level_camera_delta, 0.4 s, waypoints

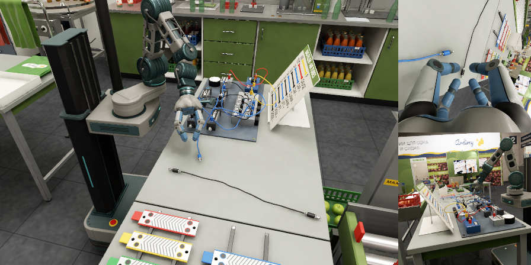R -39 634 853, 7 68 -73, -65 -52 -55, 35, tips 0 -27 157, 28 0 158, 0 27 157, -27 0 157. Base. Camera 1584, 0 59 81, 100 1 0

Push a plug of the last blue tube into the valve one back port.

R529531492488501498501t500500500m500500501r500500500 B500500500
